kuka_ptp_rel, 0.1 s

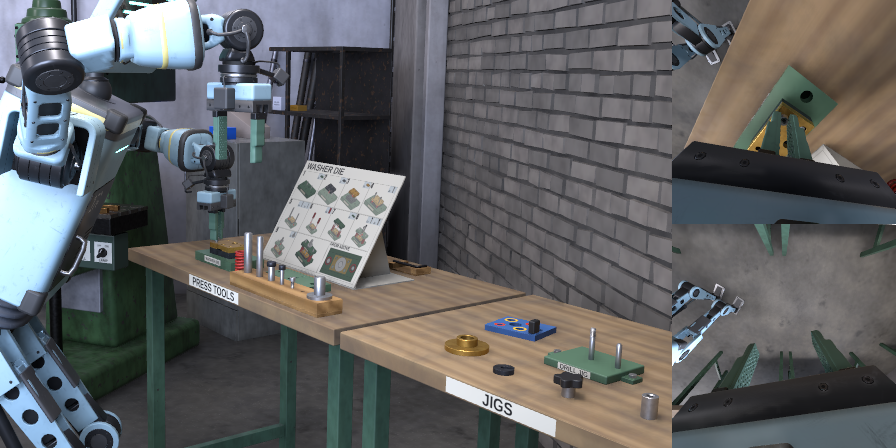R joints 12 125 26 93 124 -97 -30, 429 -455 369, 0 -1 -100, 73 -68 1, 74. L joints 105 85 -91 131 -97 83 11, 345 384 73, -1 0 -100, 57 82 0, 10. Torso joints 422. Base. Camera 477 -2015 514, 8 98 -17, 100 -7 2

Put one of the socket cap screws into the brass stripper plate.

L: PTP_REL {A1 -0.64, A2 0.03, A3 0.66, A4 -0.04, A5 0.03, A6 0.02, A7 -12.74}
L: GRIP(0.1)
